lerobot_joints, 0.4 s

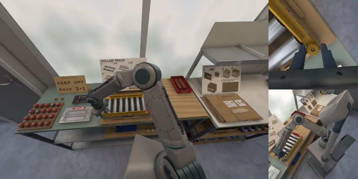R joints -39 48 46 99 -43 52 25, 231 502 90, 0 0 -100, -98 20 0, 31. Torso joints 584. Base. Head 18 48. Camera -2 175 734, 64 21 -74, 31 -95 0
{"j1.pos": -39.3, "j2.pos": 48.3, "j3.pos": 46.0, "j4.pos": 99.0, "j5.pos": -42.9, "j6.pos": 52.1, "j7.pos": 25.4, "grip.pos": 29, "t1.pos": 584.2, "forward.pos": 0.0, "left.pos": 0.0, "turn_left.pos": 0.0, "pan.pos": 18.0, "tilt.pos": 48.0}

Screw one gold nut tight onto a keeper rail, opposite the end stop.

{"j1.pos": -33.7, "j2.pos": 53.5, "j3.pos": 55.7, "j4.pos": 98.8, "j5.pos": -51.6, "j6.pos": 57.6, "j7.pos": -19.5, "grip.pos": 29, "t1.pos": 583.8, "forward.pos": 0.0, "left.pos": 0.0, "turn_left.pos": 0.0, "pan.pos": 18.0, "tilt.pos": 48.0}
